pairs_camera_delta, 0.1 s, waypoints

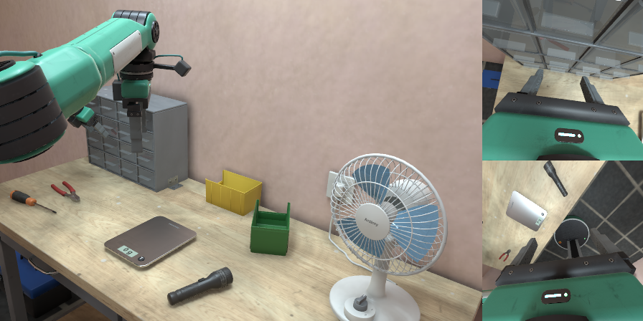R -208 -50 894, -4 92 38, 13 38 -91, 110. L -517 -105 1576, 34 56 76, 79 26 -55, 77. Camera 713, 4 -92 -38

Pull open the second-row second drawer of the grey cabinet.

R: position x=+0 y=+0 z=+0 rotation rx=+0.1 ry=+0.0 rz=+0.0 | L: position x=+5 y=-10 z=+12 rotation rx=-0.7 ry=+0.2 rz=+0.6 grip=-3
